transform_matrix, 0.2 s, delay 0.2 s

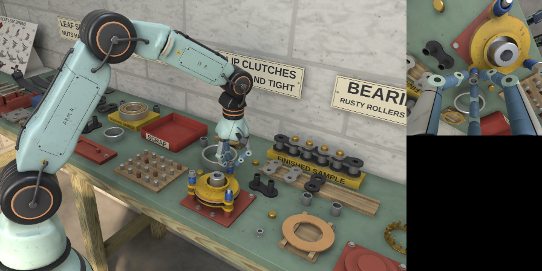R 443 -225 111, 0 0 -100, -34 94 0, 23, tips 0 -20 146, 17 9 146, -17 10 146. Base. Camera -337 -685 707, 71 51 -49, 59 -81 0
matrix: -0.940 -0.342 -0.005 0.443 -0.342 0.940 -0.002 -0.225 0.005 0.000 -1.000 0.111; gripper: 0.023; thumb: 0.000 -0.020 0.146; index: 0.017 0.009 0.146; middle: -0.017 0.010 0.146
base: 0.000 0.000 0.000

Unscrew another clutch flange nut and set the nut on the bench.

matrix: -0.819 0.573 -0.002 0.443 0.573 0.819 0.001 -0.224 0.002 0.000 -1.000 0.111; gripper: 0.027; thumb: 0.000 -0.021 0.146; index: 0.019 0.011 0.146; middle: -0.019 0.010 0.147
